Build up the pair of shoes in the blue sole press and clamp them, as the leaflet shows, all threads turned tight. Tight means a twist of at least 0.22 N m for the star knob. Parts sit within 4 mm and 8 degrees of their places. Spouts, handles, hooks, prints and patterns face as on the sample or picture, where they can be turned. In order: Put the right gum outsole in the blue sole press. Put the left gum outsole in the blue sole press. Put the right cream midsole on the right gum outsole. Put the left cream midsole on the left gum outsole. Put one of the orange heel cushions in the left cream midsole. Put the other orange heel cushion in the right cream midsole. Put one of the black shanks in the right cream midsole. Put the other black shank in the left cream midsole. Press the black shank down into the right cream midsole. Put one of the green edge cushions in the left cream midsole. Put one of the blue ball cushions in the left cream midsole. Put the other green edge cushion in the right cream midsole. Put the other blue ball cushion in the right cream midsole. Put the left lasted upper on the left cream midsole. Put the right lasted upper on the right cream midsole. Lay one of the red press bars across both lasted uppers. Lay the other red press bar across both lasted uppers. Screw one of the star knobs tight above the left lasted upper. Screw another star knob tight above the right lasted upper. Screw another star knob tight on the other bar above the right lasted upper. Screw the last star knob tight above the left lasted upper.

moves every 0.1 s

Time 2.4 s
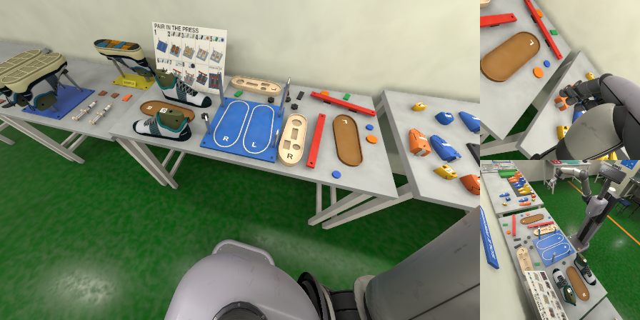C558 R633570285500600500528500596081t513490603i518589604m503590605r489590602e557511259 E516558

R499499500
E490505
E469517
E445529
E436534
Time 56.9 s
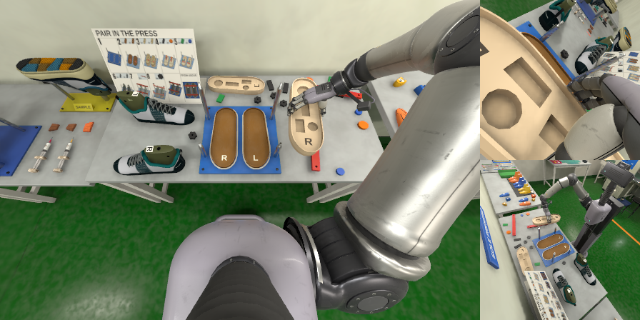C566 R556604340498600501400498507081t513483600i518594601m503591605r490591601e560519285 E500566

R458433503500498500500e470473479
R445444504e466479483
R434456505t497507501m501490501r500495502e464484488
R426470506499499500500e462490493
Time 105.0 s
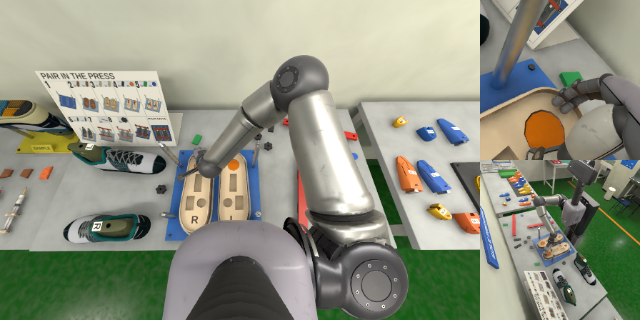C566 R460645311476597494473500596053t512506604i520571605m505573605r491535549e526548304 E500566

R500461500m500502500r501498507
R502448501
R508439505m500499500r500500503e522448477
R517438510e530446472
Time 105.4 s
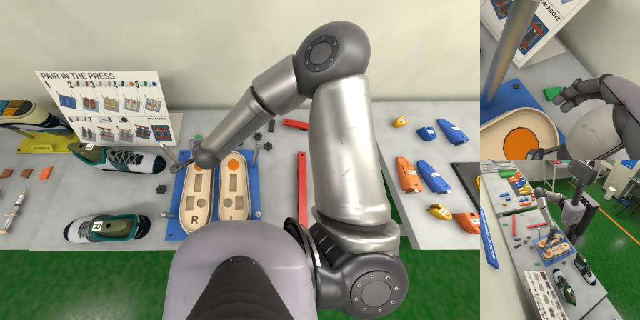C566 R462628313476597494473500596055t512506604i520572605m505574605r492534554e531535300 E500566

R530444520500497499500r500500501e541452471
R542454528501492498500r500500501e549461471
R553467537501484496500e549469472
R559477541502476495500e534472469
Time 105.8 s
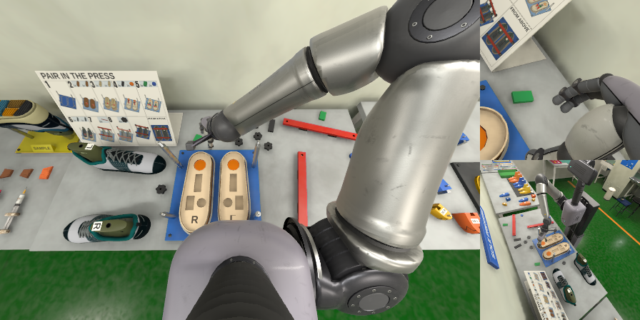C566 R476613322480598492462500593055t512505604i520572605m505574605r492534555e545520290 E500566

R561485544503470494500
R560490543505468494500
R559493542506467494500e490490490
R559496541506467494500e499503505
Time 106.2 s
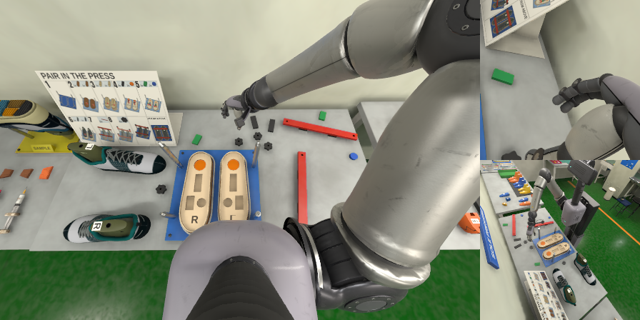C566 R500609339491599492428499569055t512505604i520572605m505574605r492534555e548513283 E500566

R561501541506466494500e510515516
R562505541506467495500
R563510541506468496500e514531528
R563515541506470496500e508536531
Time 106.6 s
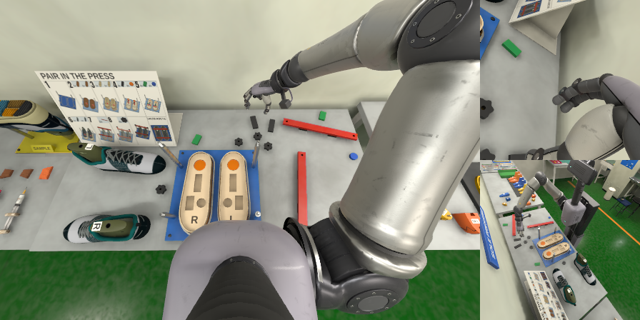C566 R519611351498600497409499541055t512505604i520572605m505574605r492534555e551519288 E500566

R559523539505477497500e508543533
R552532535503485498500e508548532
R540545528502492499500e507552530
R528556519
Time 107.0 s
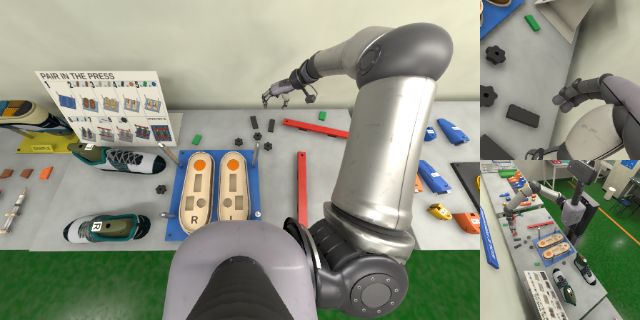C566 R537624363500600500403500523055t512505604i520572605m505574605r492534555e554535299 E500566

R515561511501499500500
R506559505
R501540501
R500520499
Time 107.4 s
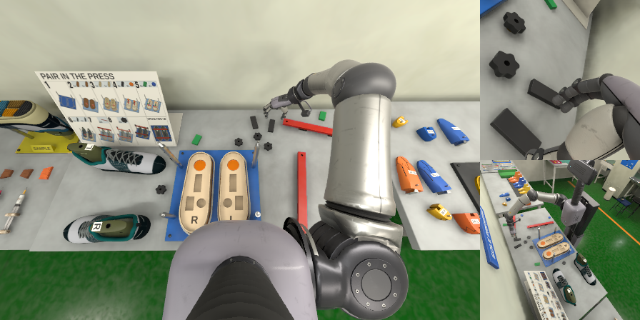C566 R540642365500600500403500523055t512505604i520572605m505574605r492534555e555552305 E500566

hold
R499499499
hold
R498501499t500505500i500495500m500496500
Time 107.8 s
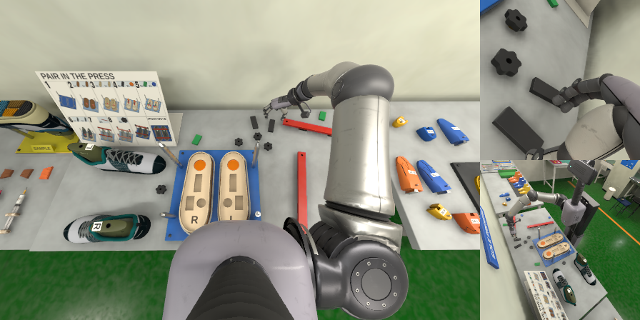C566 R540643365500600500403500523053t512506604i520572605m505573605r492534555e555553305 E500566

R498513499m500495500
R497526499t500505500i500495500m500495500
R498531499t500505500i500495500m500495500
R498529499t500504500i500495500m500495500
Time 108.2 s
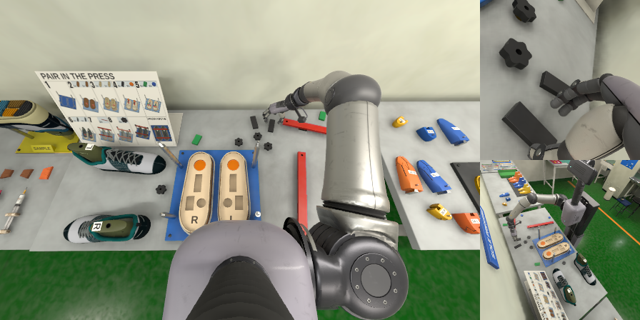C566 R540651365500600500403500523042t513512604i520566605m505567605r492534555e555558306 E500566

R499522499500501500500t500504500i500495500m500495500
R499516499t500504500i500495500m500495500
R499508499t500504500i500495500m500495500
Rt500504500i500495500m500495500
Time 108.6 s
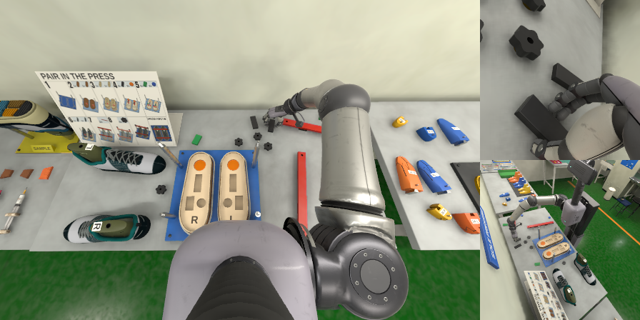C566 R540656365500600500403500524031t513516604i520559605m505561605r492534555e554564307 E500566

R499500499t500504500i500495500m500495500
Rt500504500i500495500m500495500
Rt500504500i500495500m500495500
Rt500502500i500497500m500495500
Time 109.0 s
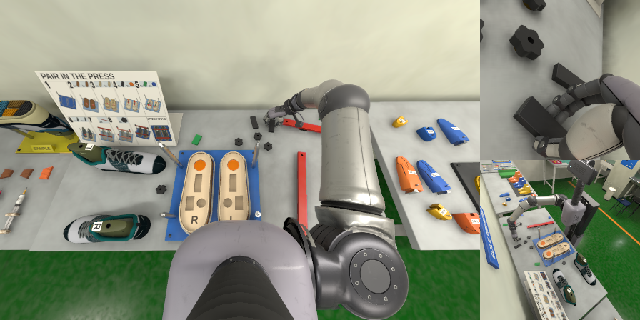C566 R540656365500600500403500524023t513519605i520555606m505555605r492534555e554564307 E500566

Ri500499500m500499500
R499498499t500507499i499498499m500499499r500500499
R499490499t501511497i499496498m500497498r500500497e503492499
R499479499t501513497i499494498m500496498e502482498
R497462497500499500500t501511497m500495498e502467495
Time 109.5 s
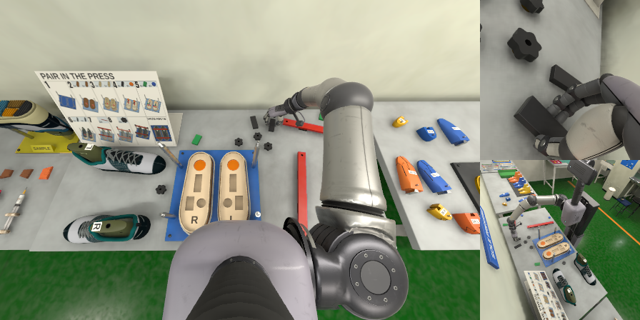C566 R539654365500600500403500524022t513521604i520555605m506556605r492534553e555562307 E500566

R493447494t501511497i499493498m499494498r500500498e500454492
R485433486500498500500r500500498
R477426479500497500500r500500498
R470430471
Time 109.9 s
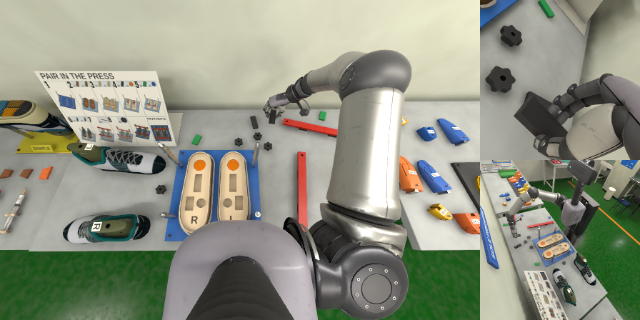C566 R536633362499600500402499522022t513520604i520554605m505555605r492534551e554542302 E500566

R468441469500497500500r500500498e486443472
R476463476e491463480
R487482487e496483489
R496495496r500501498e499496497
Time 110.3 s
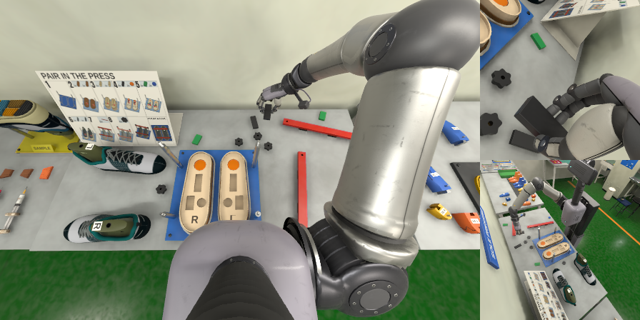C566 R527618354500600501402500519022t513520604i520554605m505555605r492534549e550527295 E500566

R499499500499500500500
hold
hold
R483501484500498500500r500501499
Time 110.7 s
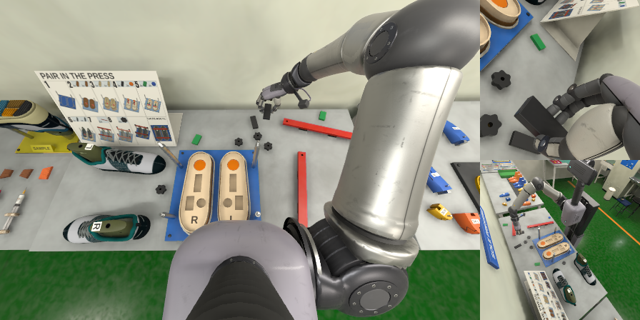C566 R527618354500600500402500520022t513520604i520554605m505555605r492535547e550527295 E500566

R467502470500496500500
R451504455500495500500e488480486
R445505448500495499500e488481486
R442507444500495500500
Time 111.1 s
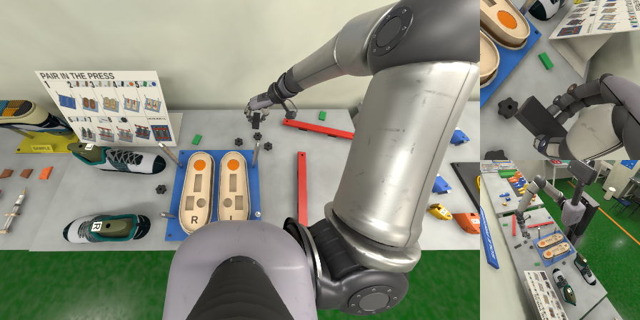C566 R514619342500600500401500515022t513520604i520554605m505555605r492536547e546522291 E500566

R441508444500495500500
R441510444500495500500
R441511444500496500500e491499499
R442513444500496500500e495506506
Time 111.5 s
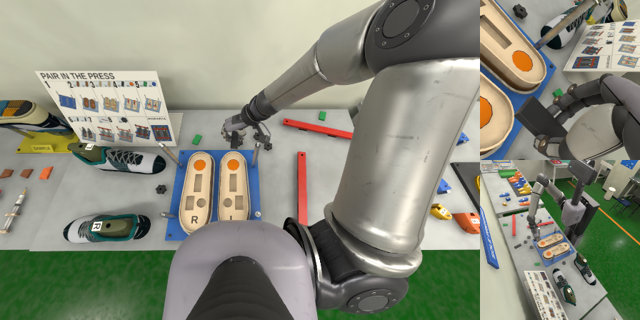C566 R491623321500600500400500509022t513520604i520554605m505555605r492536547e542519289 E500566

R442514445499496500500e498515514
R443517446499495500500t500512498i500494499r500501500
R443521447500495500500
R447527450500495501500
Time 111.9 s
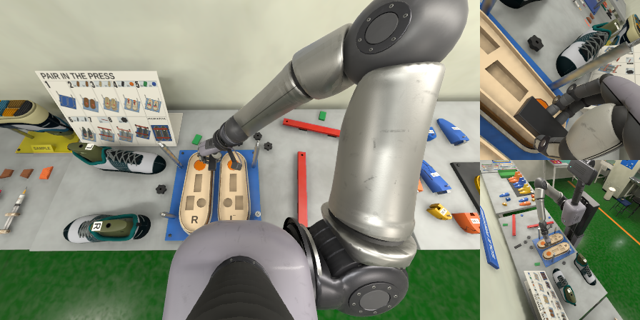C566 R474629305501600500400501504022t512520604i520554605m505555605r492536546e541526295 E500566

R454531456500496501500
R468534470500497501500
R480533482
R491523492
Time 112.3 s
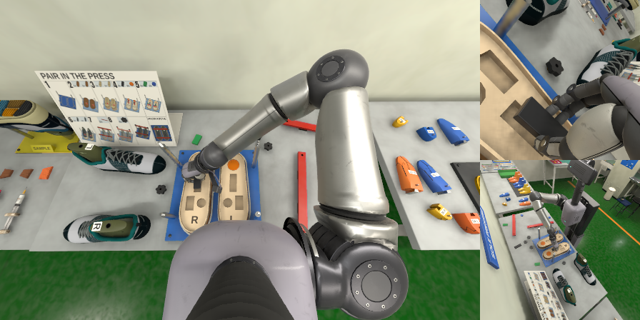C566 R461640293500600500400500500022t512520605i520554605m505555605r492537547e540549306 E500566

hold
R499503499
hold
hold
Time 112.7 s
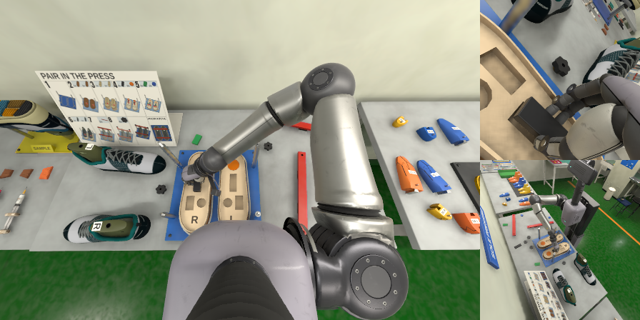C566 R460643292500600500400500500022t512520605i520554605m505555605r492537547e540553307 E500566

R500500500500501500500
R499501500500503500500
R499504499500504500500
R499506499500505500500
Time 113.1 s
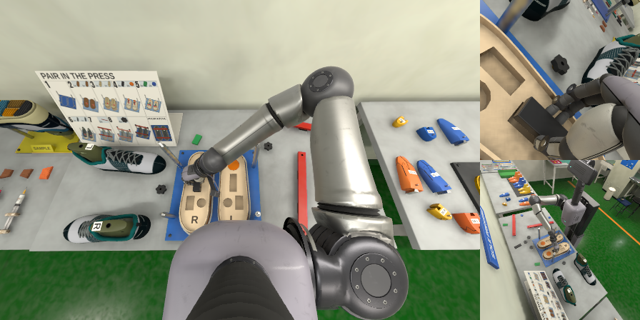C566 R460644292500600500400500503022t512520605i520554605m505555605r492537547e541555308 E500566

R500508499
R500508499
R499506500
hold
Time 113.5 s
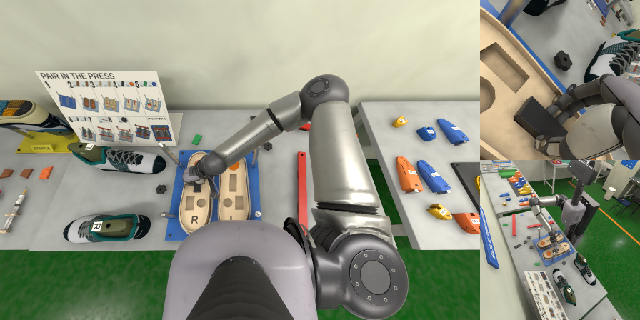C566 R460646292500600500400500505022t512520605i520554605m505555605r492537547e542559308 E500566

R499501500
hold
hold
R500500499t501506499i499497499m500497499
R500501499t501500500i500499500m500499500
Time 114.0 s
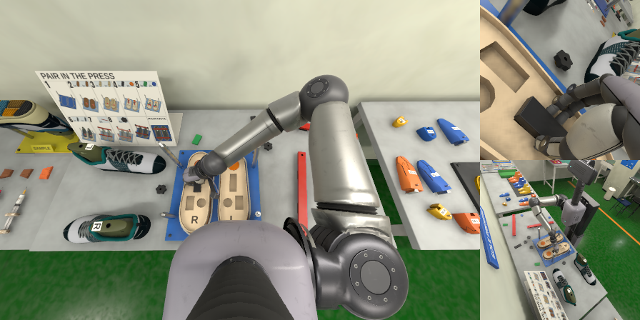C566 R460647292500600500400500505022t512520605i520554605m505555605r492537547e542560308 E500566

Rt500499500i500502500m500502500
Rt500497500i500503500m500503500
Rt500496500i500504500m500504500
R500499500t500492500i500510500m500507500r500499502
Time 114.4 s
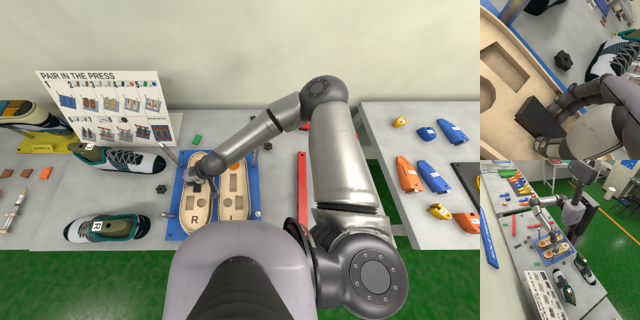C566 R460647292500600500400500505027t512519605i520557605m505558605r492537547e542560309 E500566

R500490500t501482499i500516500m500515500r500499504e498487498
R501479502501502500500t501481499i500517500m500514500r500499505
R507466510502508500500t501491500i500509500r500499505
R514460520503515500500t500499500r500499504
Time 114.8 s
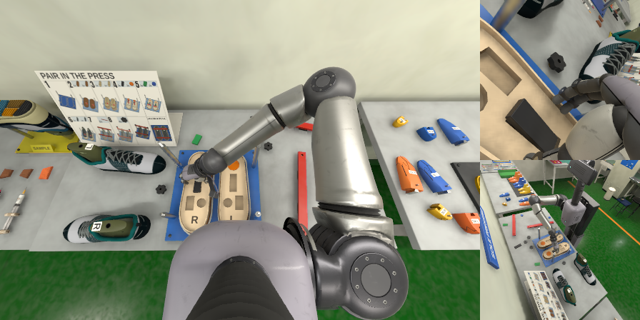C566 R460641293500600501400500508060t513501604i520574606m505573605r492535552e543554307 E500566

R526461538504523499500t500503501r500499504
R535466551504528499500t500503500
R542474562505530498500
R545481566505531498500
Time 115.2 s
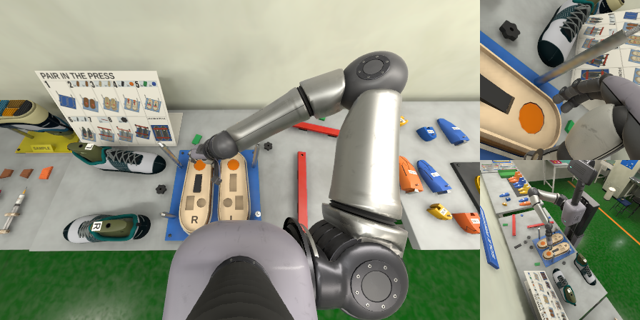C566 R471629308502600505407500537057t513504605i520574606m505574605r492534555e556546303 E500566

R546488568505531497500
R546493568505531497500
R546498568504530496500
R546502568504530496500
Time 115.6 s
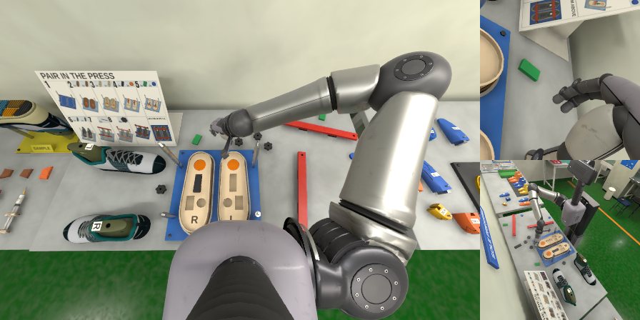C566 R487626332508599509426500568057t513505604i520574606m505574605r492534556e565544300 E500566

R546507568504530495500
R546512567504531495500
R545519565503531495500
R543526562503530495500
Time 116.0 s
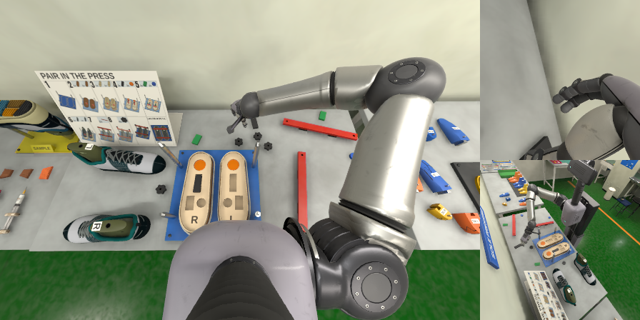C566 R504629355516598508455500589057t513505604i520574606m505574605r492534556e565547301 E500566

R536535551502527495500
R527539537502522495500
R515530520501514497500
hold
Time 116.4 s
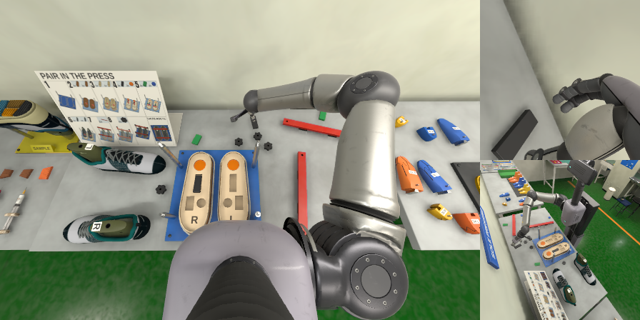C566 R515641369523597504482501598057t513505604i520574606m505574605r492534556e559556305 E500566

R501504501
hold
hold
R502513499501500500500t500495500i499504500m500505500
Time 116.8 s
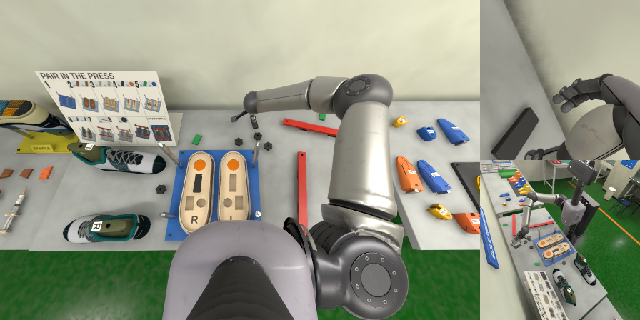C566 R516643370523597504483500599057t513505604i520574606m505574605r492534556e558557305 E500566

R504526500t500487500i499512500m500513500
R506533500
R506529501i500507499
R504521500
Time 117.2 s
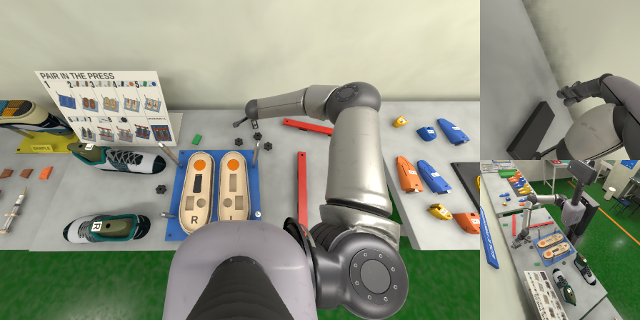C566 R518652370523597504483500599081t513493604i520586606m505586605r492534556e557563306 E500566

R503515499
R501508499
hold
hold
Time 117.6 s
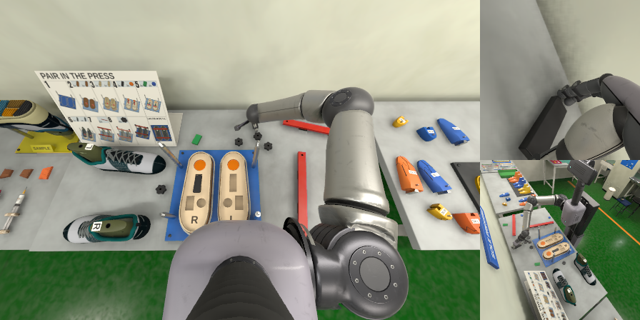C566 R519656370523597504483499599081t513492604i520587605m505587605r492534556e557565307 E500566

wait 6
Rt500507501i500496500m500495500
hold
Rt500506500i500496500m500495500
Rt500504500i500496500m500495500
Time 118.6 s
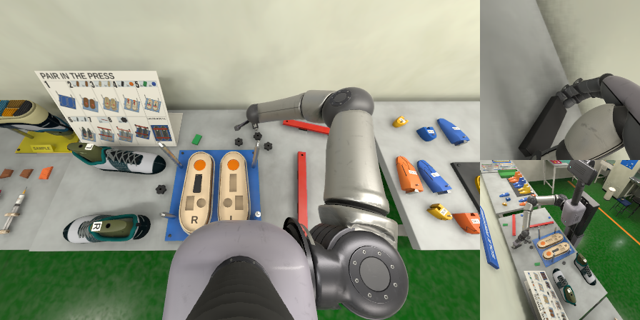C566 R519656370523597504483499599071t513498605i520582605m505582605r492534556e557565307 E500566

Rt500503500i500495500m500495500
Rt500504500i500495500m500495500
Rt500502500i501500500m501500500
Rt500507501i500499501m500498500r500500499
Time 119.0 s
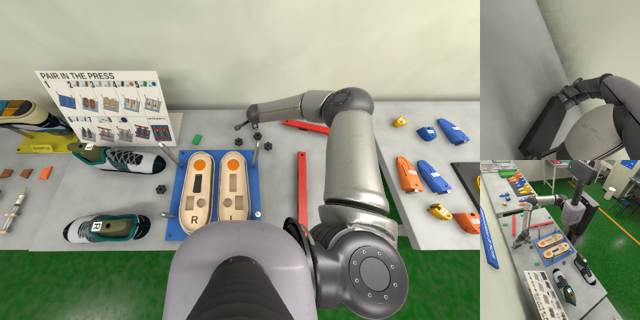C566 R519656370523597504483499599067t513499604i520579605m505579605r492534556e557565307 E500566

Rt500512501i500497501m500496500r500500497
Rt500513501i499494501m500494500
R499494499
R499486499r500500498e505495499
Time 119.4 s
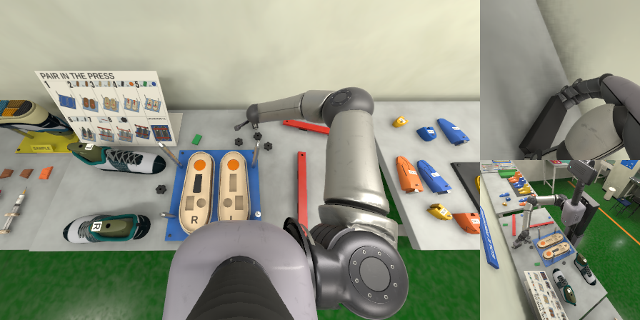C566 R519656370523597504483499599066t513501605i520580606m505580605r492534553e557565307 E500566

R494475496t500511500r500500498
R486466490500501500500r500500498
R472461478500502500500
R459461464500504500500r500500498
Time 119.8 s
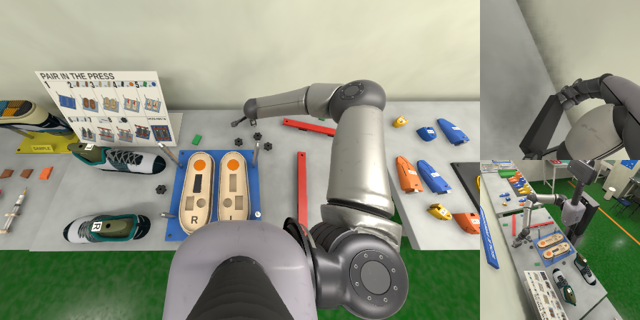C566 R515646367523597504484499599064t513502605i520580606m505577605r492534551e558559306 E500566

R451466450500504499500t501511500i500491500
R450473440500504499500
R456480436500504499500r500501498e478484500
R464486435500504500500e480489500
